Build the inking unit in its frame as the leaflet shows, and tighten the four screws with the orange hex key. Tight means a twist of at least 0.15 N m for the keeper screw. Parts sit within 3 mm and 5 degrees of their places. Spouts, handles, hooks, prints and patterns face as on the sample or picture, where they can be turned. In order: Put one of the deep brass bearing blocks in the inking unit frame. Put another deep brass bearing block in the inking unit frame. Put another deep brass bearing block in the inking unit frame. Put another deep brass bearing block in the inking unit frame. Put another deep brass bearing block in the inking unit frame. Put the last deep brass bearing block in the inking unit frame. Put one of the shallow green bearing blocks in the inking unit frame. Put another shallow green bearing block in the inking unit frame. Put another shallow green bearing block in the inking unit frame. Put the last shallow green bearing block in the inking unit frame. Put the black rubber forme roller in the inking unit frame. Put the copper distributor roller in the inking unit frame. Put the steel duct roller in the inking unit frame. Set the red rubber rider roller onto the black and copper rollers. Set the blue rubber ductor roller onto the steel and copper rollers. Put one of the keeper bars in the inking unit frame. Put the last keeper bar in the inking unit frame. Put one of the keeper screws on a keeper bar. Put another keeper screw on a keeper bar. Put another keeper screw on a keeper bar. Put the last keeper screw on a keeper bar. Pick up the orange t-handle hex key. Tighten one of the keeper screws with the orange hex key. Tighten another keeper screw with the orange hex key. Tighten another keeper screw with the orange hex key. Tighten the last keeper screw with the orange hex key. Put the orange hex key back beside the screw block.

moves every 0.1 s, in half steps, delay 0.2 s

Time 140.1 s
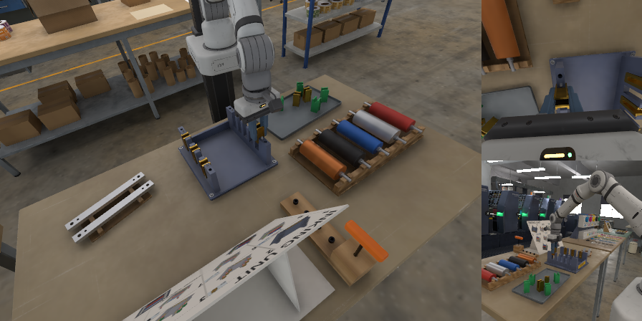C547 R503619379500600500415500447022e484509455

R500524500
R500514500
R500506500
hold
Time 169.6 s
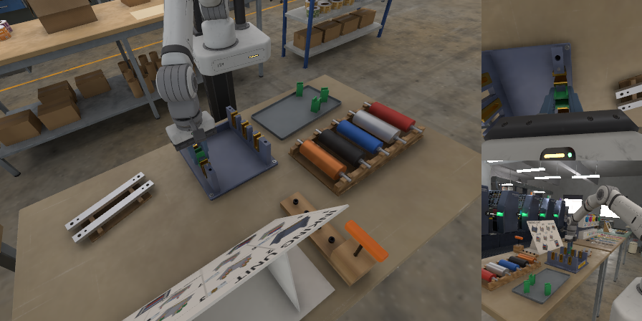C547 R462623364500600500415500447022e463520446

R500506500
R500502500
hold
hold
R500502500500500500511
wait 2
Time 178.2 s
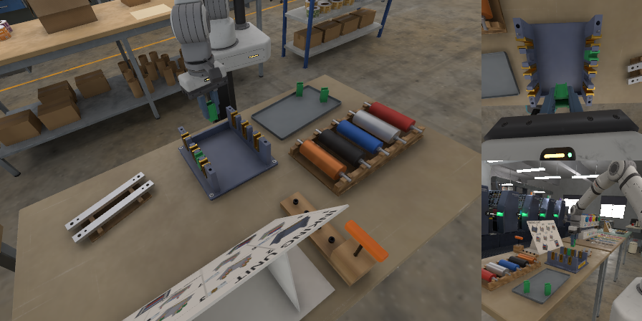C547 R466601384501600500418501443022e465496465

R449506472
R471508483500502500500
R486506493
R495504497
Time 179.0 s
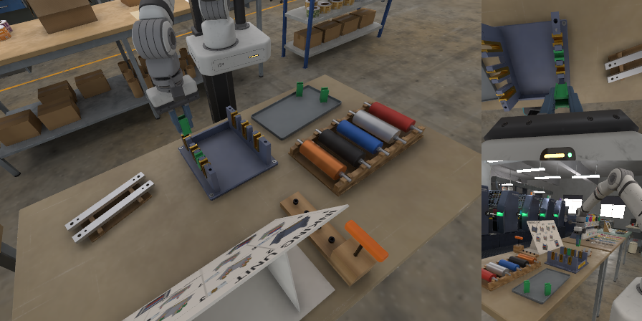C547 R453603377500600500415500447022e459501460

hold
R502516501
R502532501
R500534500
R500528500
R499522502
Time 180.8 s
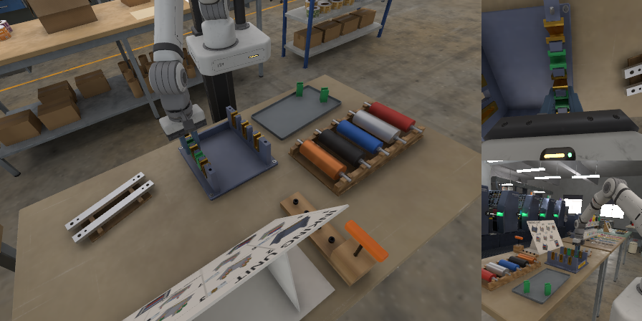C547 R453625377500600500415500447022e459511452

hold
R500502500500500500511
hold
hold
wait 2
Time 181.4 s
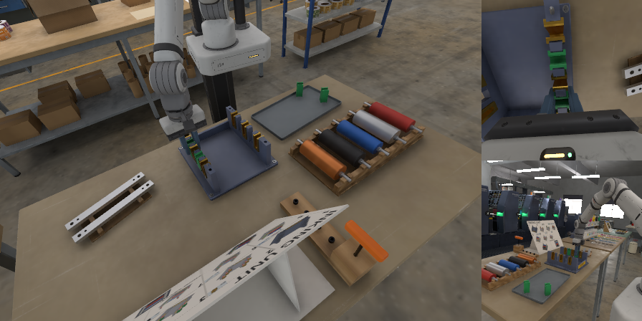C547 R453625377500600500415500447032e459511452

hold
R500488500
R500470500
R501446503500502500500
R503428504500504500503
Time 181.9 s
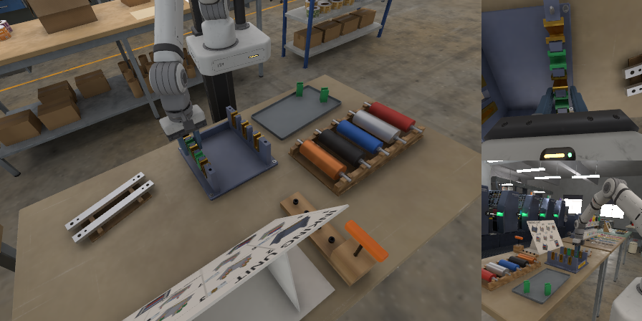C547 R453623377500600500415500447033e459509453

R519430516500506500500
R544448541500510500500
R564470560500514500500
R573488567500514500500
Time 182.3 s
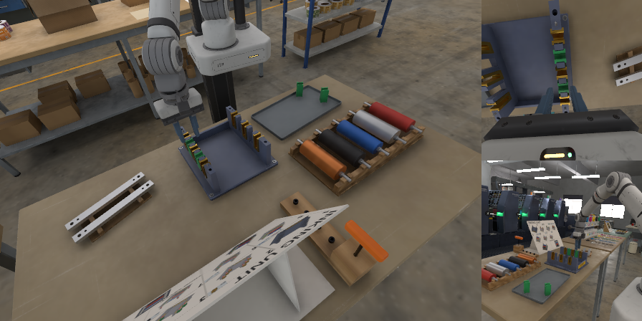C547 R456610380500600500413500450036e462500461

R577498569500514500500
R579500570500514500500
R578500572500514500500
R578500572503514499500
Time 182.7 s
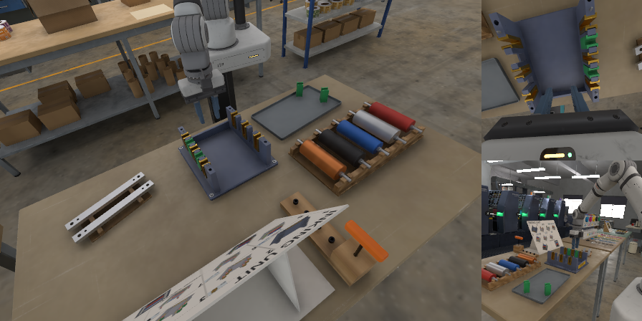C547 R472607394500600499409500460036e469491471

R578500572503514499500
R579500570500514500500
R577498569500514500500
R577498569501514498500
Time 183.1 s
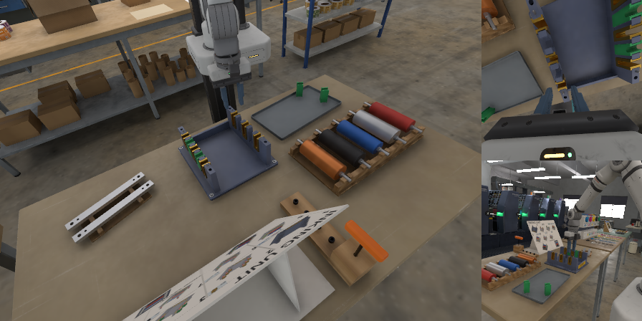C547 R489607410500600500405500470036e477485479

R576500571501514498500
R579500570500514500500
R579500570500512500500
R577500569501512498500
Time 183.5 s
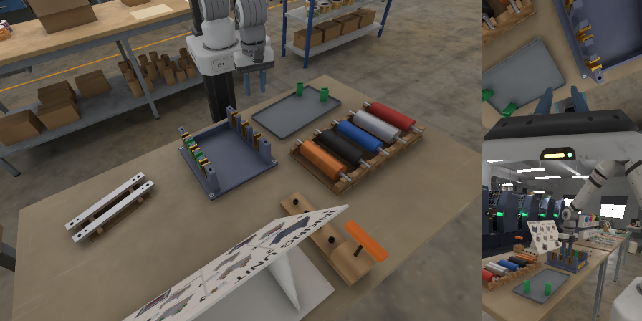C547 R507607425500600500402500480036e484481488

R577500569501514498500
R578500572500514500500
R579500570500514500500
R577500569501514498500
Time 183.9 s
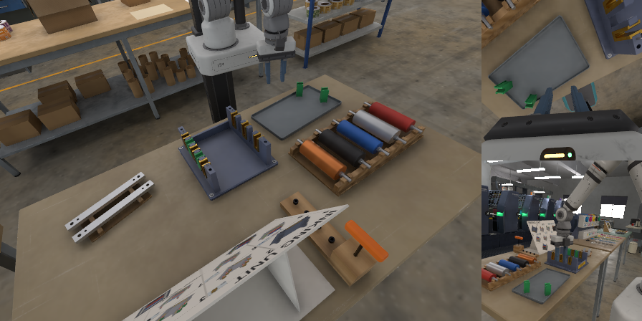C547 R524607441500600500400500490036e491479496

R572510565501514498500
R564530558501514498500
R548546543501512498500
R526556520500510500500
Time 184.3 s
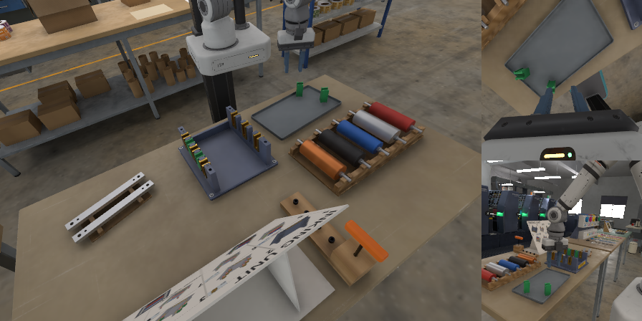C547 R540609456500600499400500501036e499480500

R508548506500506500500
R502530501501504498500
R499514502
R500508500
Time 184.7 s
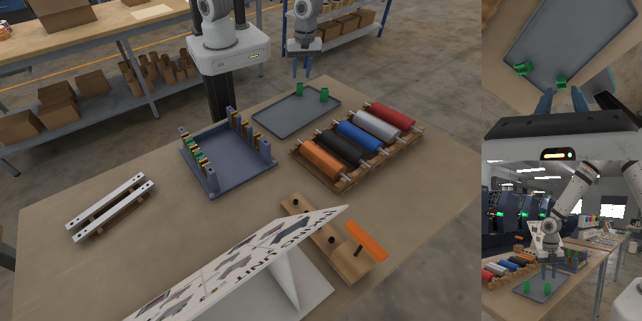C547 R545619460500600500400500508036e506485497

R500504500
hold
hold
hold
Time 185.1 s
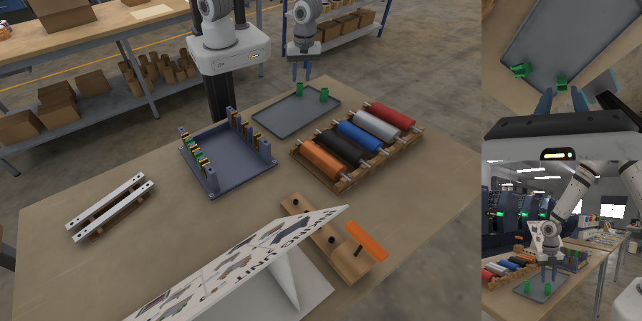C547 R545621460500600500400500508036e506485496

hold
R500516500
R500534500
R501546498
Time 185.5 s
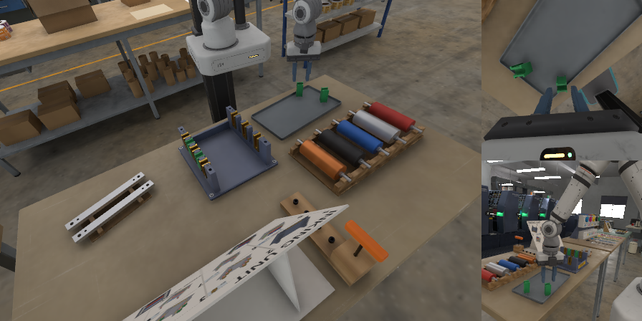C547 R545622460500600500400500508036e507486495

R500548500
R500538500
R500526500
R500514500
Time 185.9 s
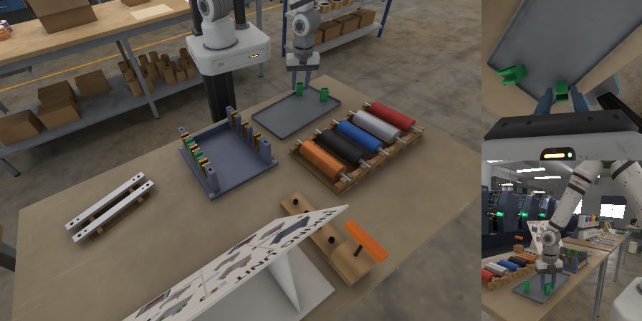C547 R545632460500600500400500508036e512491490

hold
hold
R500500500500500500464
hold
hold
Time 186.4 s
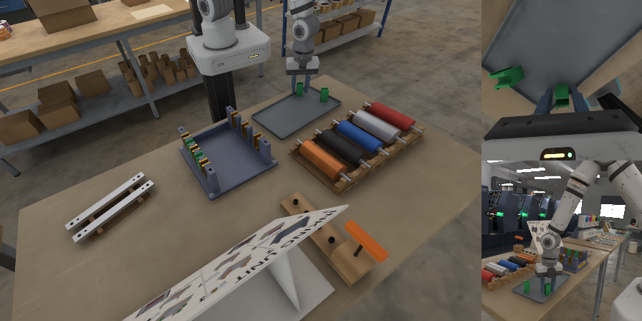C547 R545634460500600500400500508036e513492490

R499498502
hold
hold
R500496500
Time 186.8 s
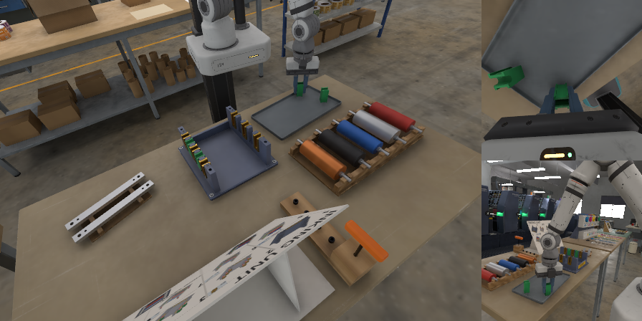C547 R545634460500600500400500508022e513492490

R500480500
R500460500
R500442500
R498430499
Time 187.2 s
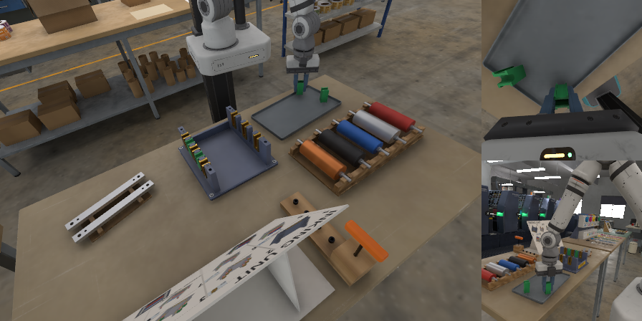C547 R545629460500600500400500508022e511490492

R496418495500494500500
R491412486500486500500
R479420467502482501500
R465436446502482501500
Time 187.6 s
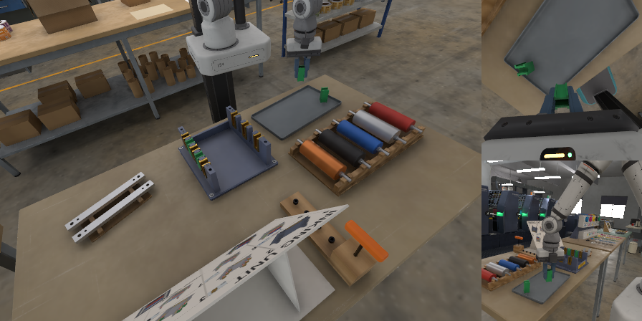C547 R544612459501600500400501503022e501481500

R453464426499482502500
R447486416499480502500
R444498412500480500500
R445502411500480500500
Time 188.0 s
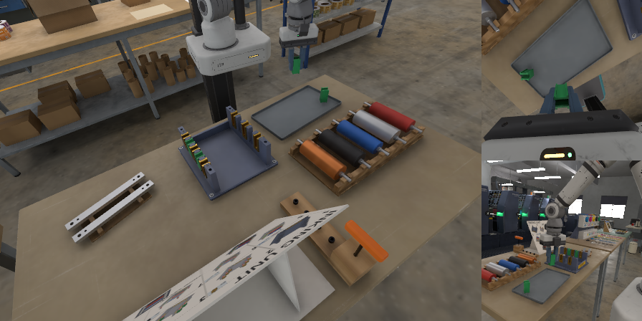C547 R535603444500600500401500489022e494480497

R444500412499480502500
R446500413497482501500
R446500413498482499500
R444500412500480500500
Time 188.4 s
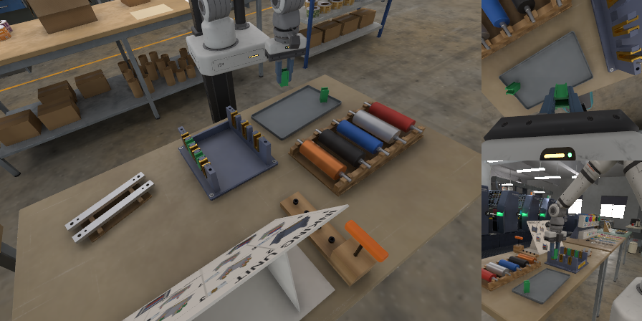C547 R523603425500600500403500474022e490483487

R444500412500480500500
R446500413499480502500
R446498413497482501500
R447498416498482499500
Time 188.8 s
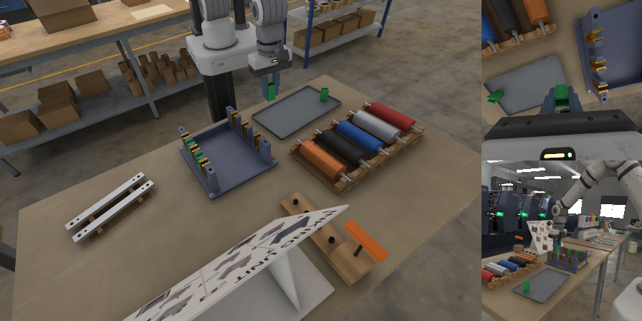C547 R510603405500600501408500460022e485489476

R452500428500484500500
R462500442500488500500
R476500463499492502500
R488498480
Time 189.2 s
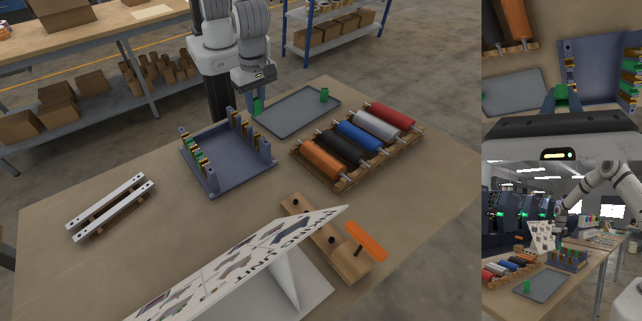C547 R500603389500600501414501449022e481496467

R494498490498498499500
hold
R498500499500498500500
hold
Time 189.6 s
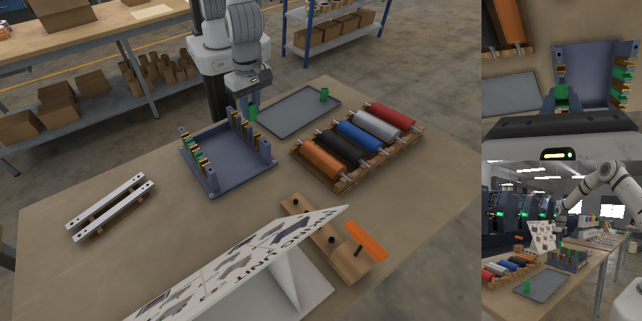C547 R498603386500600500415500447022e480497465

hold
R500516500
R502532501
R502536501
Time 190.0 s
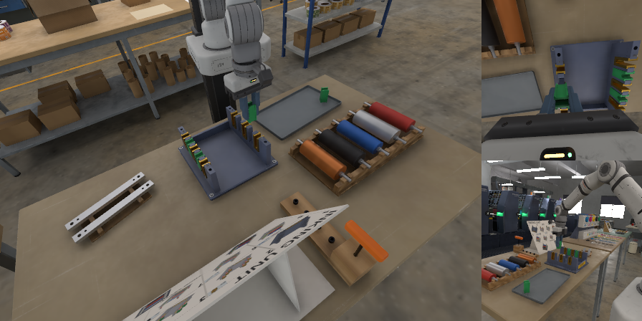C547 R498604386500600500415500447022e481498465

R500528500
R500520500
R500516500
R500518500
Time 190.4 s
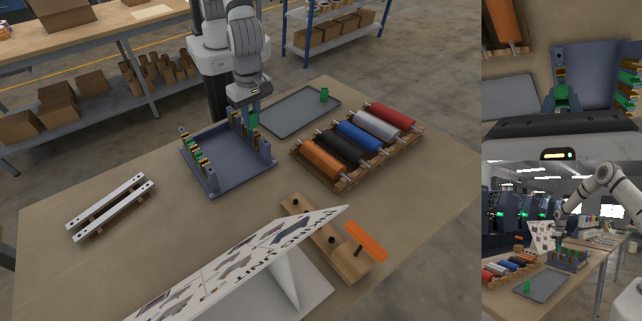C547 R498611386500600500415500447022e481500462

R500522500
R500532500
R500540500
R500540500
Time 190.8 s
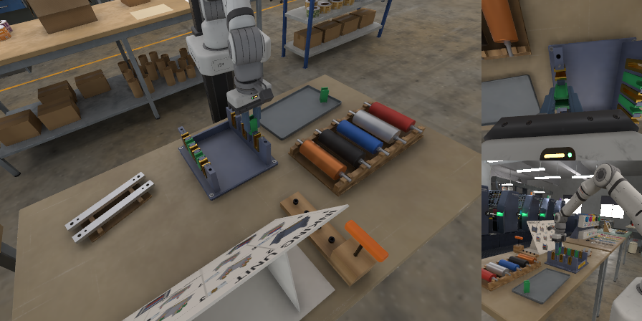C547 R498616386500600500415500447022e482503460

R500534500
R500524500
R500516500
R500508500
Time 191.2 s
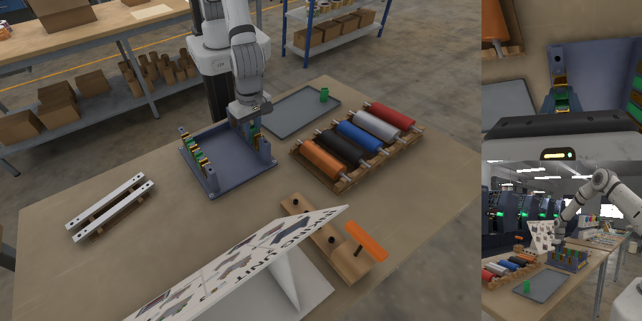C547 R498624386500600500415500447022e482506457

hold
hold
R500500500500500500511
hold
hold
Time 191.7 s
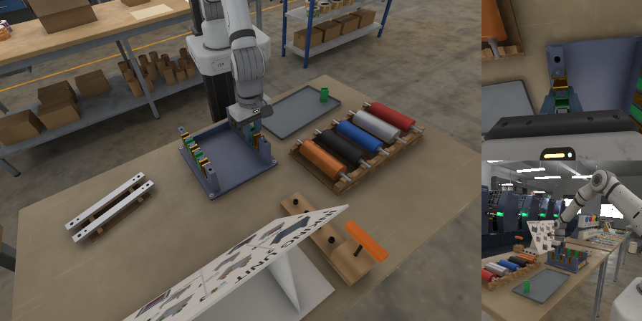C547 R498625386500600500415500447022e482507457

hold
R499488502
R499468502
R501446503500502500500
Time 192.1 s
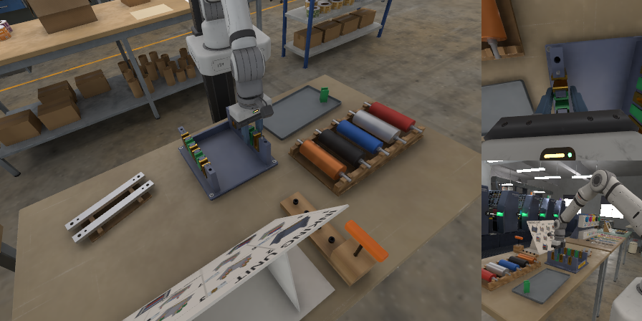C547 R498625386500600500415500447033e482506457

R503428504500504500500
R519430516500508500503
R546450542500514500500
R567472562502516501500
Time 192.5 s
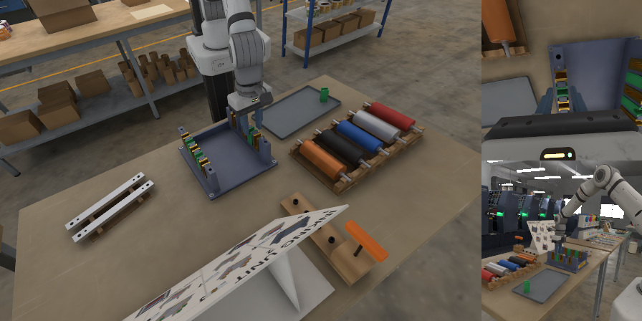C547 R499612387500600500414500449033e482499463

R577488569502516501500
R578498572500516500500
R578500572500516500500
R578500572500516500500
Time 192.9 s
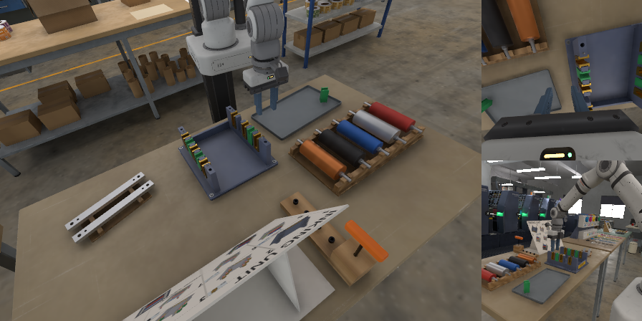C547 R514607400500600500409500459036e489493472

R578500572500518500500
R578498572501518498500
R578498572501516498500
R579500570500516500500
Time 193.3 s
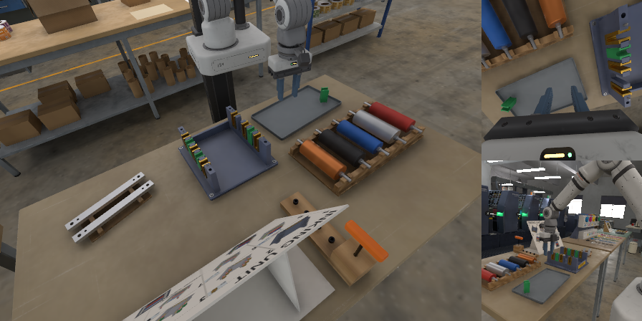C547 R531607416499600500404499472036e497489481

R580500571500516500500
R579500573501516498500
R578500572501516498500
R573510567500516500500
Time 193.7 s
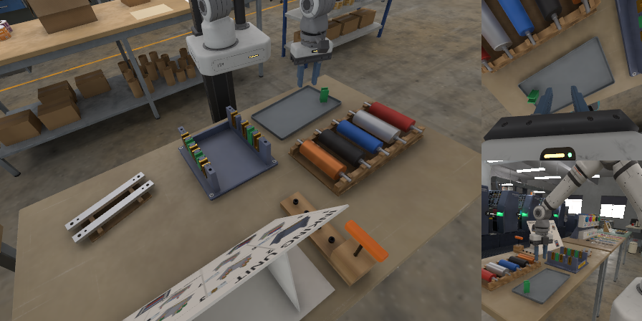C547 R549607431500600500401500484036e504488488

R568528560500516500500
R549546544501516498500
R525556522501514498500
R507550508500508500500
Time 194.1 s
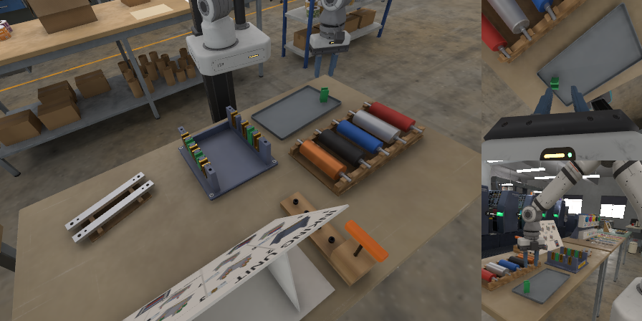C547 R564611445500600499400500496036e513491492

R501532503500504500500
R502516501
R500506500
R500502500
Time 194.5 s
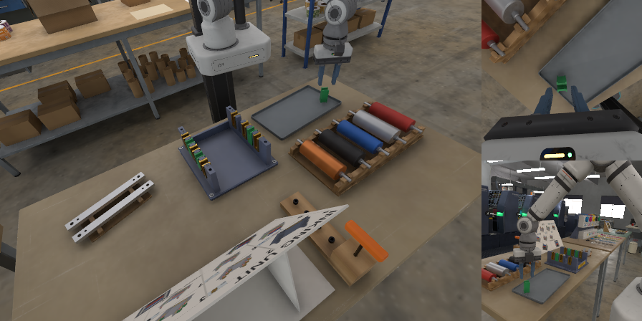C547 R566620447500600500400500502036e517495490

hold
hold
hold
R500516500500502500500
R498534499
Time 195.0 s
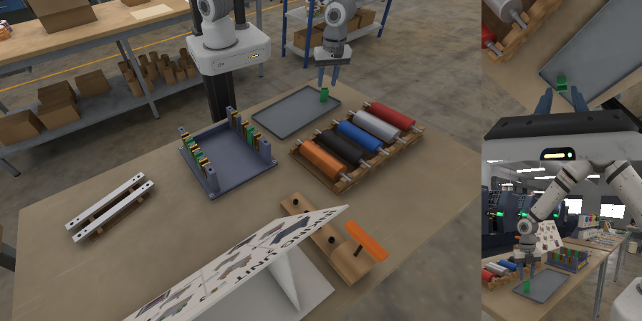C547 R566621447500600500400500502036e517495490

R498546499
R500548500
R500540500
R500528500
